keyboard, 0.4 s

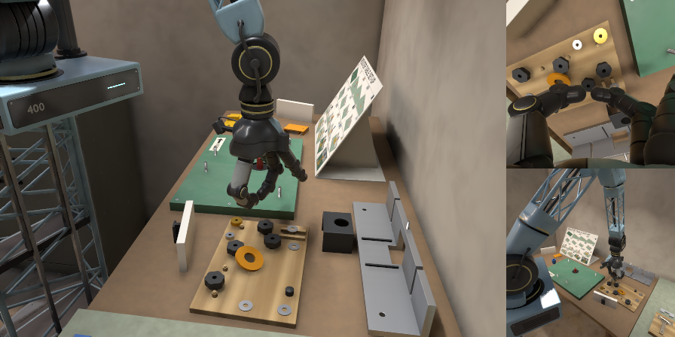R 8 407 698, 1 100 0, 59 0 80, 6, tips 0 -19 158, 30 122 160, 0 10 160, -30 122 160. Base. Camera 518, 0 44 90, 100 1 0

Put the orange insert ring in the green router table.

> a1 r4 s2 e1 z4 thumb 0 -3 1 index 0 1 -1 middle 0 9 0 ring 0 1 -1
